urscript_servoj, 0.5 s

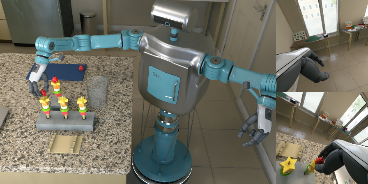R joints 94 47 -59 64 76 -76 12, 651 -356 202, -1 14 -99, 100 8 1, 22, tips 15 26 125, 21 63 126, 4 64 126. L joints 84 95 -44 104 84 -78 63, 456 509 291, 34 -37 -87, -73 -68 0, 14, tips 15 -27 124, 15 -67 125, 7 -44 74. Torso joints 298. Base. Camera 1206 553 991, -65 -44 -62, -58 81 4
servoj([1.6429, 0.8125, -1.0293, 1.1243, 1.3199, -1.3292, 0.2072]) # right
rq_move(196) # right
set_thumb([0.015, 0.026, 0.125]) # right
set_index([0.021, 0.063, 0.126]) # right
set_middle([0.004, 0.064, 0.126]) # right
servoj([1.4613, 1.6493, -0.7611, 1.8131, 1.4660, -1.3561, 1.0960]) # left
rq_move(218) # left
set_thumb([0.015, -0.027, 0.124]) # left
set_index([0.015, -0.067, 0.125]) # left
set_middle([0.007, -0.044, 0.074]) # left
set_torso([0.298])
set_base([0.000, 0.000, 0.0000])

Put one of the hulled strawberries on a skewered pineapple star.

servoj([1.6181, 0.8196, -1.0277, 1.1360, 1.3178, -1.3097, 0.2098]) # right
rq_move(236) # right
set_thumb([0.015, 0.031, 0.124]) # right
set_index([0.021, 0.060, 0.125]) # right
set_middle([0.004, 0.062, 0.125]) # right
rq_move(217) # left
set_index([0.016, -0.066, 0.125]) # left
set_middle([0.006, -0.044, 0.074]) # left
